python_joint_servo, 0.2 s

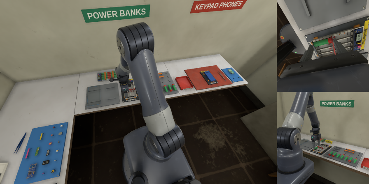R joints -11 47 95 -1 38 -72, 484 80 830, 0 -1 -100, 99 -11 0, 70. Torso joints 512. Base. Camera 9 132 1525, 53 -17 -83, -31 -95 0
arm.servo_j([-0.188, 0.824, 1.650, -0.010, 0.670, -1.265])
arm.gripper.move(0.070)
torso.move(0.512)
base.move(0.000, 0.000, 0.000)

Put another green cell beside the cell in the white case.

arm.servo_j([-0.151, 0.792, 1.670, -0.011, 0.684, -1.302])
